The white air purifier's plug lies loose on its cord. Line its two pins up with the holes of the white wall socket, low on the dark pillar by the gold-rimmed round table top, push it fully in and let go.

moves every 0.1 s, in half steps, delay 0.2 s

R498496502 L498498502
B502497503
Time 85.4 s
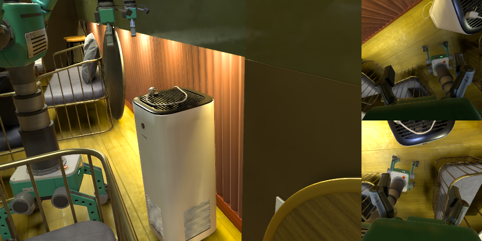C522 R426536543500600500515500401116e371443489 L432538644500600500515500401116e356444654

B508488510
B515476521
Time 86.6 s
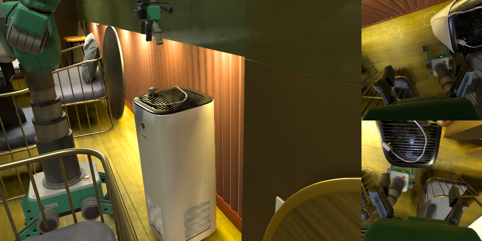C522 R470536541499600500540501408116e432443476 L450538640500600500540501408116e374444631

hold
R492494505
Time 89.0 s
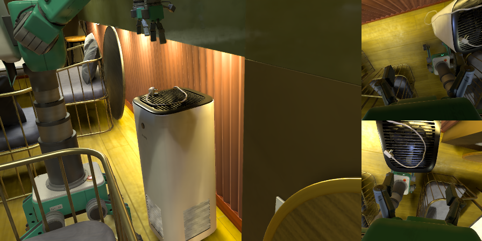C522 R470536547508600501535498406081e453463465 L439538643500600500542500409116e367439631

R463494561502524471500e476458577 L393498518
R461494565502526471500e468456588 L394498517
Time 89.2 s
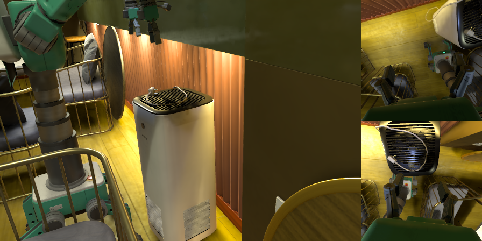C522 R466536552516599500527496404071e451458471 L428538645500600500542500409116e358434632

R460496564504526472500e461458594 L391498518
R460496564504526472500e455462601 L391498518
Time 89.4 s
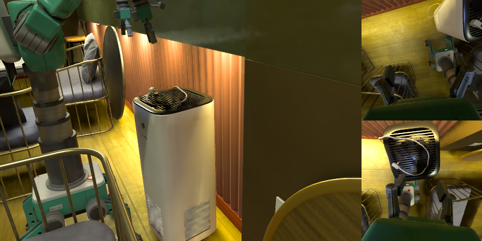C522 R462535559527596499518494402068e448453481 L417538646500600500542500409116e350431633

R464496557503522474500e454470592 L406498513499500504500e416498567
R473496544503518480500 L435498508e415528633
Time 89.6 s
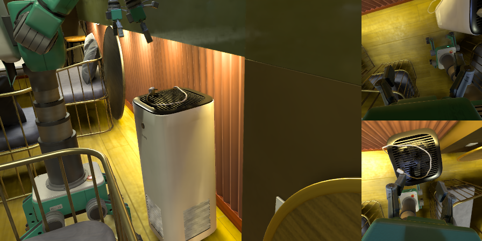C522 R458535566537593497507494400068e443449491 L405538648501600500542500409116e341429633

R479496533502514484500 L461498509500500500500e429546642
R483496530503512486500 L469498508e442552617
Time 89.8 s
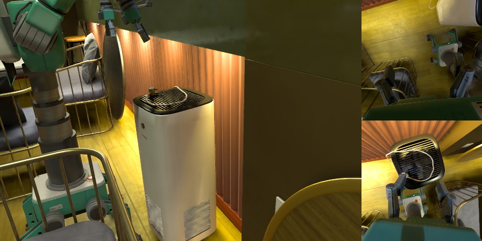C522 R455535571544590495500494400068e438446499 L397538649499600499542500409116e331431646

R478496532504514484500 L470496502e452552595
R473496539502518482500 L470496500e460552579
